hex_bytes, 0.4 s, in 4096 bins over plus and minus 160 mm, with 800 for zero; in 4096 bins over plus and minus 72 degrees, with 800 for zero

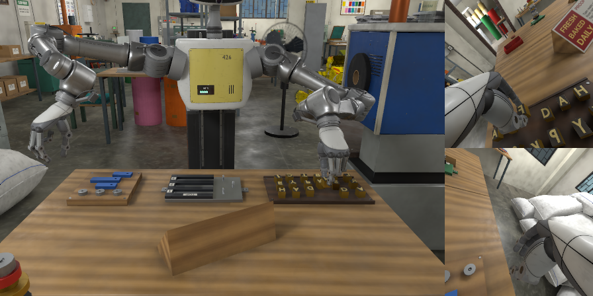R -475 345 892, 0 100 0, -69 0 -72, 29, tips 15 28 134, 25 73 135, 7 73 135, -11 44 72. L 304 411 880, 0 100 -2, -12 2 99, 9, tips 16 -33 134, 17 -68 135, 7 -47 74, -11 -43 65. Base. Camera 478, 0 34 94, 100 0 0

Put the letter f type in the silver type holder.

800800800800800800B8A800800800800800800800800800800800800D1B8B879A8337FC818FFF8008008008008008008027FD7C48007F27D9800800800
